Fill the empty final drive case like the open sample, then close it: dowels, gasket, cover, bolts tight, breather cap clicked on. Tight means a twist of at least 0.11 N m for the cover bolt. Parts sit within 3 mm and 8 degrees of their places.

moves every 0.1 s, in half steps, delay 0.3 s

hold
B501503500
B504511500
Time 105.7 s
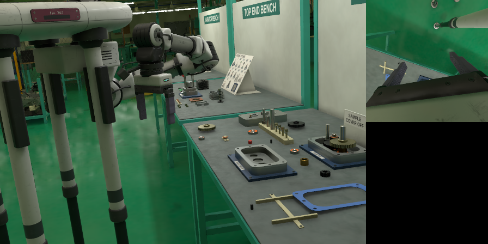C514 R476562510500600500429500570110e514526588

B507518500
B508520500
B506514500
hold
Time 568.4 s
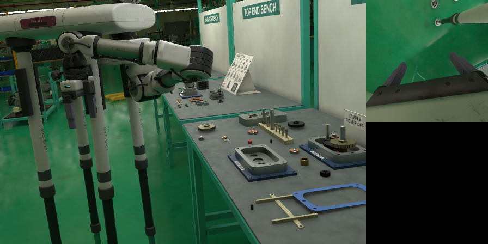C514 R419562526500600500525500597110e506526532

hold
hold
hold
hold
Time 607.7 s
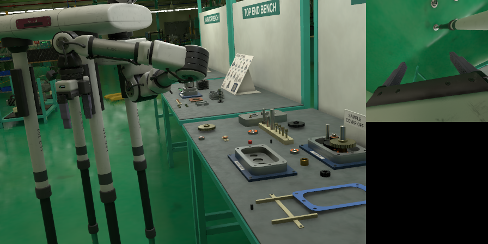C514 R415562526500600500525500597110e503526530

hold
hold
hold
hold
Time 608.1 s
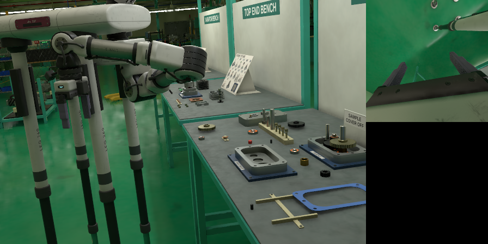C514 R415562526500600500525500597110e502526532

hold
hold
B495502500
B485505500
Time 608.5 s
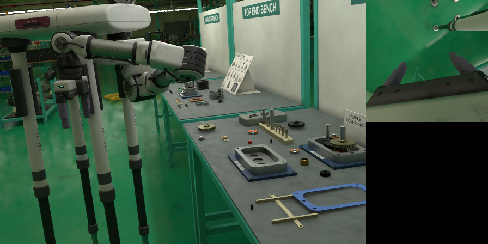C514 R415562526500600500525500597110e502526532

B478508500
B480508500
hold
hold
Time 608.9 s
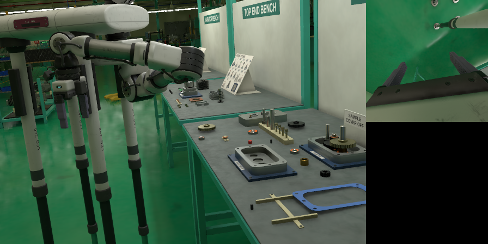C514 R410562529500600500525500597110e497526535

hold
hold
hold
hold
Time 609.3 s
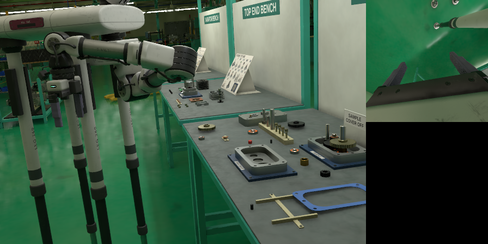C514 R408562531500600500525500597110e495526537

hold
hold
hold
B505498500
